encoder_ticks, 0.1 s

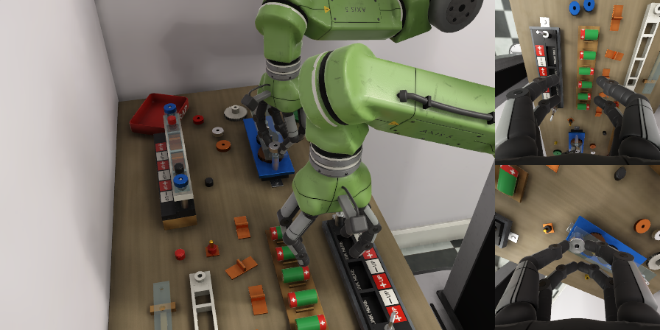R joints -9 -26 50 77 136 126 -157, 410 -143 91, 0 0 -100, 53 -85 0, 19, tips 19 -18 146, 18 17 147, -18 6 143, -18 -6 143. L joints -5 -27 58 78 126 141 -49, 421 166 150, -1 0 -100, 100 1 -1, 56, tips 18 36 147, 18 -36 147, -18 -36 147, -18 36 147. Torso joints 825. Base. Camera 587 585 683, -11 -74 -66, -98 17 -3
1941,1753,2614,2925,3591,3480,261,19,19,-18,146,18,17,147,-18,6,143,-18,-6,143,1988,1741,2712,2933,3477,3650,1491,56,18,36,147,18,-36,147,-18,-36,147,-18,36,147,825,0,0,2048

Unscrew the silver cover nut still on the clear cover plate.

1932,1761,2594,2942,3584,3492,411,20,19,-18,146,18,18,147,-18,7,143,-18,-7,143,1989,1741,2712,2932,3477,3650,1491,56,18,36,147,18,-36,147,-18,-36,147,-18,36,147,825,0,0,2048
